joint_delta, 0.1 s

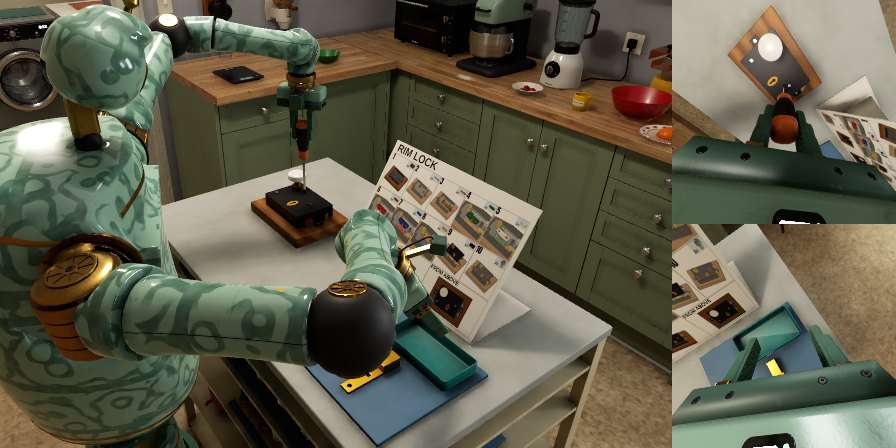R joints 106 36 -109 112 -147 81 -116, 541 -142 173, 58 1 -81, 0 -100 -1, 70. L joints -30 123 25 85 147 -95 95, 460 476 263, 0 -1 -100, 84 -54 0, 28. Torso joints 387. Base. Camera 188 -811 797, 23 82 -52, 96 -27 0

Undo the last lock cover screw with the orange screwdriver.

R502500501501501502499500 L484456566498481431273472 T499 B500500500
